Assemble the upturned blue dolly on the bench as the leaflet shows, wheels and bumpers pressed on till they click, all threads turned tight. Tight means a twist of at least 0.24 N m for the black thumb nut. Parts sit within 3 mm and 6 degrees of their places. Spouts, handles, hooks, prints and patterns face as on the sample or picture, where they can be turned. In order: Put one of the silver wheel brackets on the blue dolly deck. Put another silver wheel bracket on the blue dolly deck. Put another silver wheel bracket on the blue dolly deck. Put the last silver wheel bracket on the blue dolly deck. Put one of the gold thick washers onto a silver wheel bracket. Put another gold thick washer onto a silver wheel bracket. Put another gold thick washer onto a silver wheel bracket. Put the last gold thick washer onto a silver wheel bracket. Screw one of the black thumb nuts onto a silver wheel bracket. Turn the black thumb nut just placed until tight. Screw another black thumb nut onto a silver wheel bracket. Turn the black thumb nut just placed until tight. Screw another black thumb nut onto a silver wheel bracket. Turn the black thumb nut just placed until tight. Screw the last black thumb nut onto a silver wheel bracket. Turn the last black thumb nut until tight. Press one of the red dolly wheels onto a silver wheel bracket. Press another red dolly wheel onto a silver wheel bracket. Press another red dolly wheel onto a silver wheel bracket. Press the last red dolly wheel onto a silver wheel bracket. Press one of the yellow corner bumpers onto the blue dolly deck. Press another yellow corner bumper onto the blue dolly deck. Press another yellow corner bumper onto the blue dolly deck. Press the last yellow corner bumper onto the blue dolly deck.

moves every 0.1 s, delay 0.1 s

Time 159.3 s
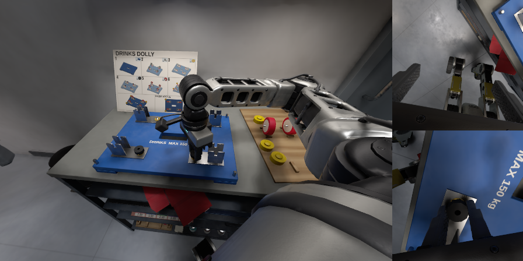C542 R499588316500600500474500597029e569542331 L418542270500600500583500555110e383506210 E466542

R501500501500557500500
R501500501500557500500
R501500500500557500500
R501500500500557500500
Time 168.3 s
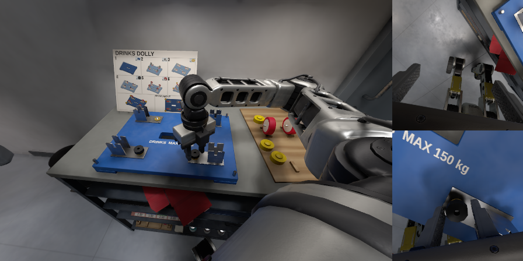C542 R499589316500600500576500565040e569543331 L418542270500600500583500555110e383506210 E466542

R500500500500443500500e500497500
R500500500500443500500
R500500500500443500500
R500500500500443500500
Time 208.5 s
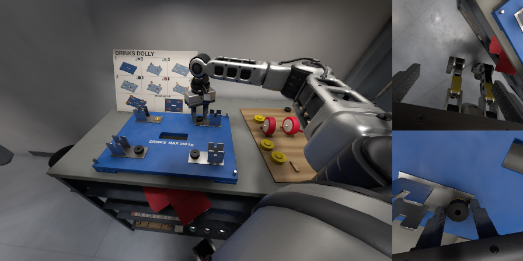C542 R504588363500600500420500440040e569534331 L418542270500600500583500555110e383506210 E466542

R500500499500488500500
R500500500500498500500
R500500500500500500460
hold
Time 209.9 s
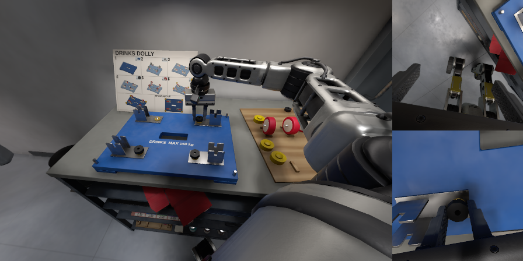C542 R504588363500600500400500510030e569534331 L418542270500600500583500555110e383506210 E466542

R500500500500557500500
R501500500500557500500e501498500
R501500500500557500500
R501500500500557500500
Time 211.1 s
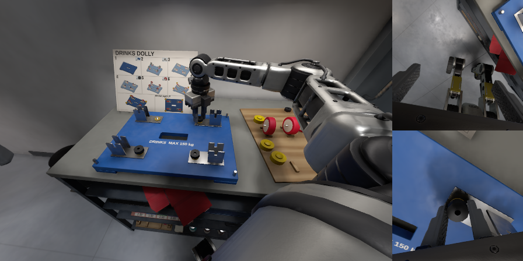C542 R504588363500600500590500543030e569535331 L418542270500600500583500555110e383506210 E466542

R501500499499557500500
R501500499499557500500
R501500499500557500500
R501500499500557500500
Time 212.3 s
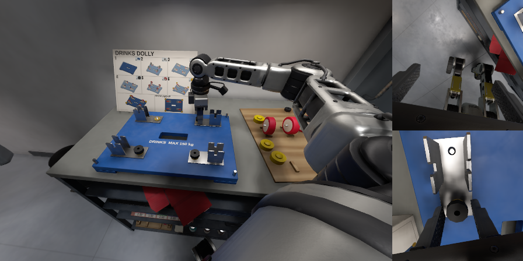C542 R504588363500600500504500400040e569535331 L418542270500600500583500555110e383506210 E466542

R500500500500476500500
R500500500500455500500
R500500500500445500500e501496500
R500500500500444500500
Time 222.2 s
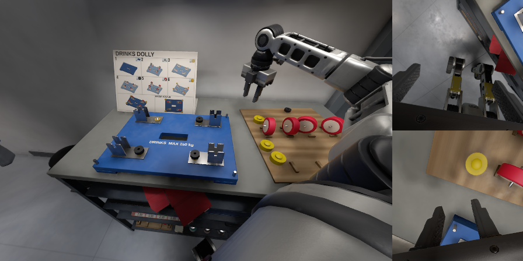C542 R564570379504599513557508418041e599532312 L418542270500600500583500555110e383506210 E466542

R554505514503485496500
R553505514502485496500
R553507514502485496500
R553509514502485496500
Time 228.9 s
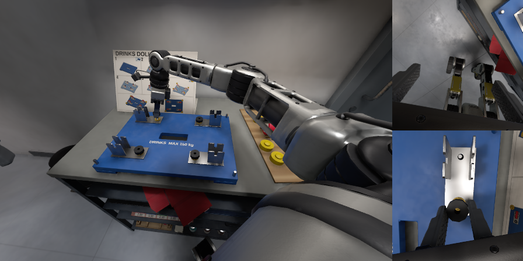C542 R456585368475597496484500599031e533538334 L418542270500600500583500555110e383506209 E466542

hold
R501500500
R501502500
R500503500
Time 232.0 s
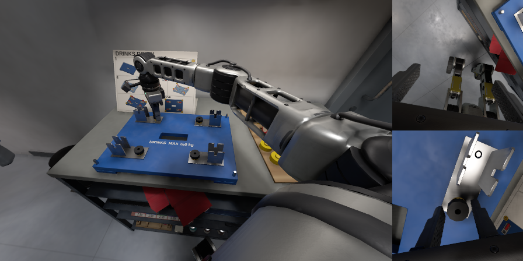C542 R457588368499600500450499587041e520536331 L418542270500600500583500555110e383506210 E466542

R500500501500458500500
R500500500500457501500e503497501
R500500500500457501500
R500499500500464500500
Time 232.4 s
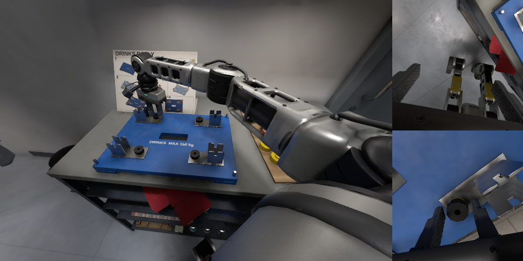C542 R457588368500600500410500544041e519535331 L418542270500600500583500555110e383506210 E466542

R500500500500480500500
hold
R500501500
R500501500500500500460
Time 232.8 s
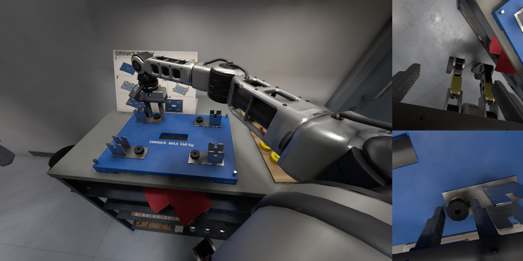C542 R457588368500600500401500512041e519535331 L418542270500600500583500555110e383506210 E466542

hold
hold
hold
R500500500500509500500
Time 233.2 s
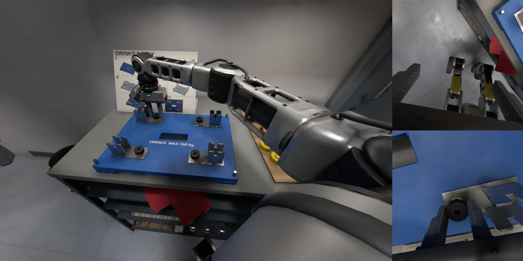C542 R457588368500600500401500512030e519535331 L418542270500600500583500555110e383506210 E466542

R500500500500528500500
R500500500500545500500
R500500500500551500500e501499500
R500500500500552500500
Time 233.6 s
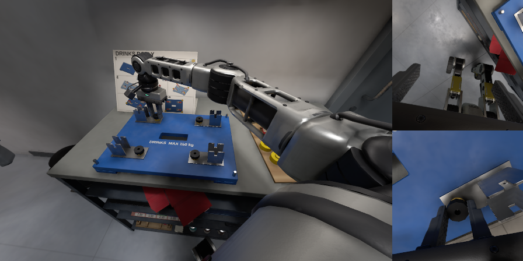C542 R457588368500600500411500546030e519536331 L418542270500600500583500555110e383506210 E466542

R500500500500553500500
R500500500500553500500
R500500500500553500500
R500500500500552500500e500499500
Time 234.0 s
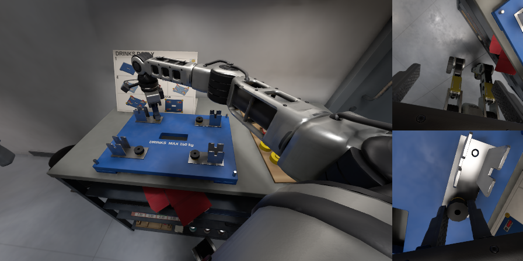C542 R457588368500600500478500598030e519536331 L418542270500600500583500555110e383506210 E466542

R501500500500552500500
R501500500500553500500
R501500500499553500500
R501500500500553500500e499499501
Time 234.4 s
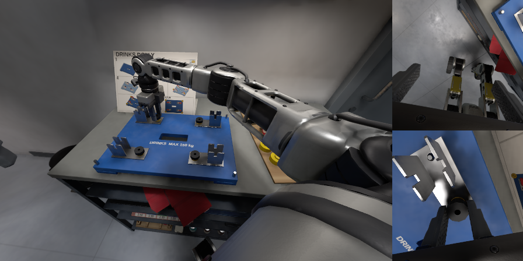C542 R457589368500600500552500585030e519537331 L418543270500600500583500555110e383506209 E466542

R501500500500553500500
R501500500499552500500
R501500500500552500500
R501500500500553500500e499499501
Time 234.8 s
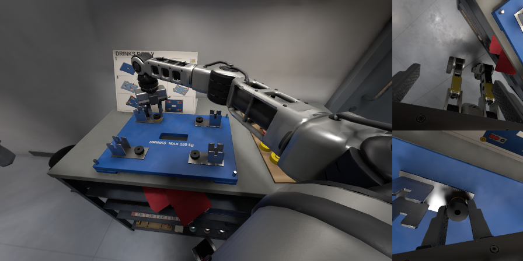C542 R457588368500600500594500535030e519537331 L418542270500600500583500555110e383506210 E466542

R501500500500553500500
R501500500500553500500
R501500500500553500500
R501500500500553500500
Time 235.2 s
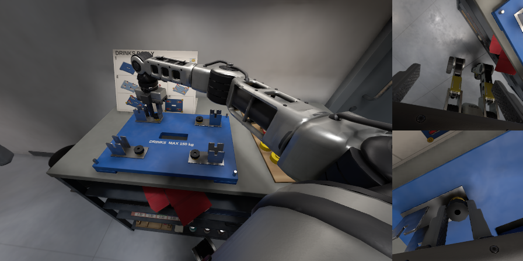C542 R457588368500600500587500450030e519537331 L418542270500600500583500555110e383506210 E466542

R501500500500552500500e501499500
R501500500500552500500
R501500500500553500500
R501500500500545500510
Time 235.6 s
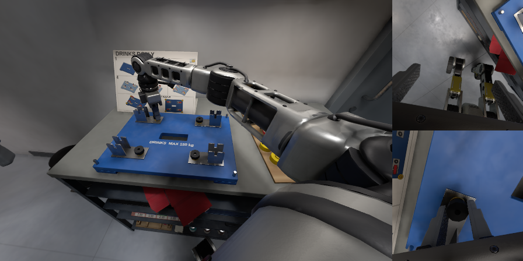C542 R457588368500600500528500404030e518538331 L418542270500600500583500555110e383506210 E466542

R501500500500525500500
hold
hold
R499500500500491500500
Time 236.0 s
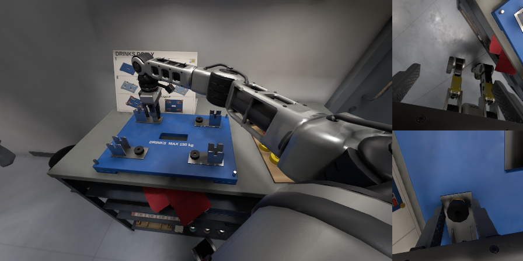C542 R457588368500600500496500400040e518538331 L418542270500600500583500555110e383506210 E466542

R500500500500470500500e502496500
R500500500500452500500
R500499500500444500500
R500500500500443500500
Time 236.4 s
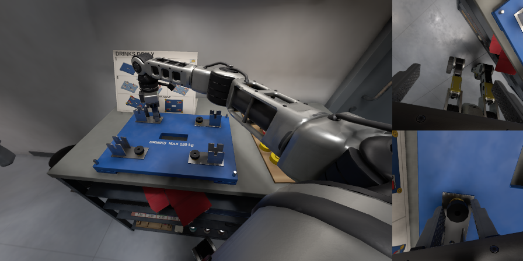C542 R457588368500600500544500410040e518537331 L418542270500600500583500555110e383506210 E466542

R500500500500443500500
R500500500500444500500
R500500500500444500500e500495501
R500500500500443500500
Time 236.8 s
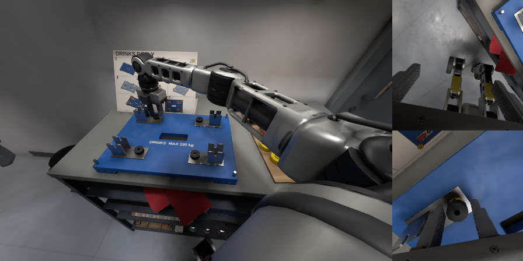C542 R457588368500600500596500472040e519537331 L418542270500600500583500555110e383506210 E466542

R500500501500443500500
R500500500500443500500
R500500500500443500500
R500500500500443500500
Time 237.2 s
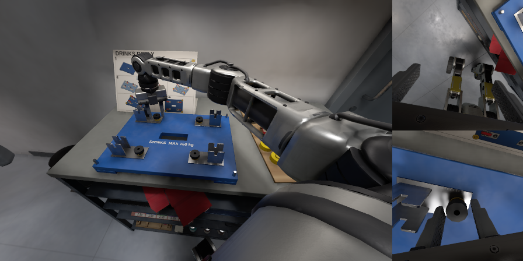C542 R457588368500600500590500543040e519536331 L418542270500600500583500555110e383506210 E466542

R500500500500444500500e498497501
R500500500500444500500
R500500501500443500500
R500500500500443500500
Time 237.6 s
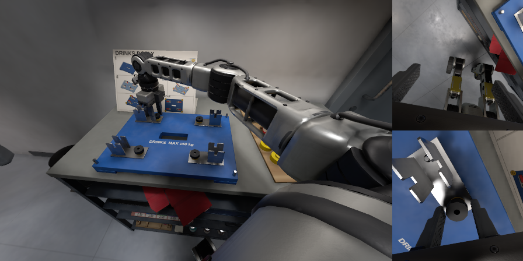C542 R457587368500600500529500596040e519535331 L418542270500600500583500555110e383506210 E466542

R499500499500443500500
R500500500500443500500e500495500
R500500500500443500500
R500499500501444500500
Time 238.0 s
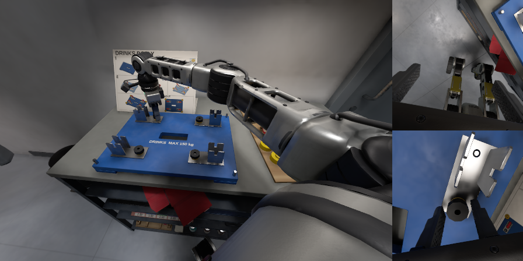C542 R457588368500600500440500580040e519535331 L418542270500600500583500555110e383506210 E466542

R500501500500444500500
R500501500500443500500
R500500500500443500500
R500499500500443500500
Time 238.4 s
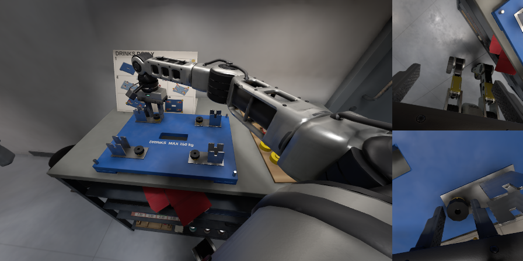C542 R457588368500600500400500509040e519536331 L418542270500600500583500555110e383506210 E466542

R500500500500443500500e501496500
R500500500500452500500
R500499500500474500500
R500500500500492500500
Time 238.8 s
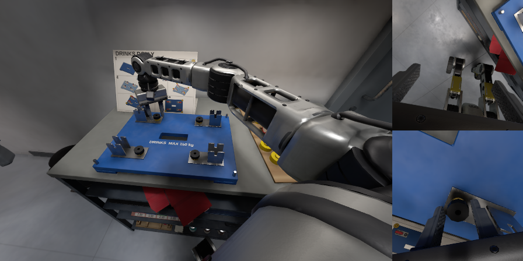C542 R457588368500600500420500440040e518535331 L418542270500600500583500555110e383506210 E466542

hold
R500501500500500500460
hold
hold
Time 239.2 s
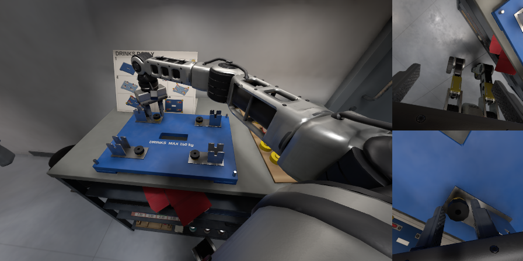C542 R457588368500600500421500438029e518535331 L418542270500600500583500555110e383506210 E466542

hold
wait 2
R500500500500523500500
R500500500500546500500
R500500500500556500500
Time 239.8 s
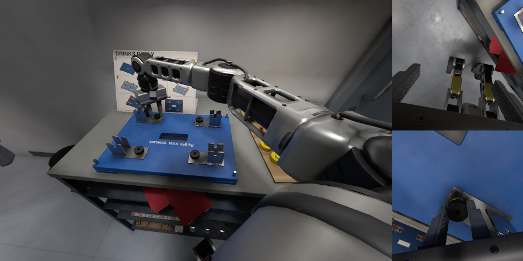C542 R457588368500600500410500457028e518535331 L418542270500600500583500555110e383506210 E466542

R500500501500557500500
R500500501500557500500e500498500
R500500501500557500500
R500500501500557500500
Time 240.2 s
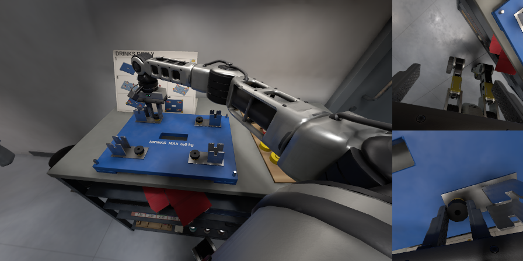C542 R457588368500600500407500538028e518535331 L418542270500600500583500555110e383506210 E466542

R500500501500557500500
R501500501500557500500
R501500501500557500500e501497501
R501500501500557500500
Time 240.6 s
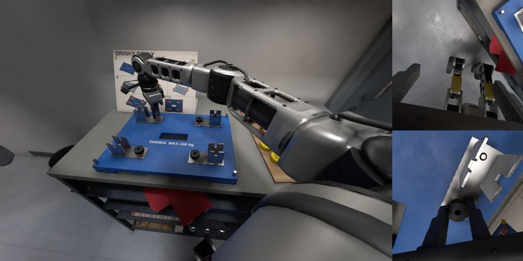C542 R457588368500600500456500590028e519536331 L418542270500600500583500555110e383506210 E466542

R501500501500557500500
R501500501500557499500
R501500501500557499500
R501500501500557500500
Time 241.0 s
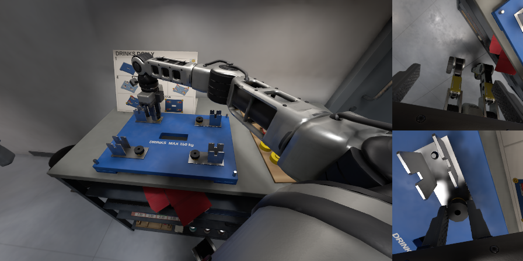C542 R457588368500600500546500589028e519536331 L418542270500600500583500555110e383506210 E466542

R501500501500557500500e502500500
R501500500500557500500
R501500500500557500500
R501500500500557500500e499499501
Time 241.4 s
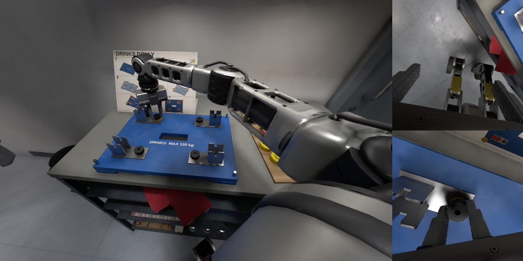C542 R457589368500600500597500525028e519537331 L418542270500600500583500555110e383506210 E466542

R501500500500557500500
R501500500499556500500
R501500500499556500500
R501500500500557500500
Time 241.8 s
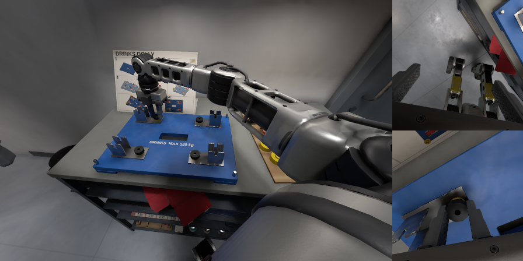C542 R457589368500600500584500446028e519537331 L418542270500600500583500555110e383506210 E466542

R501500500500557500500e499499501
R501500500500557500500
R500500500500553500511
R500500500500534500500
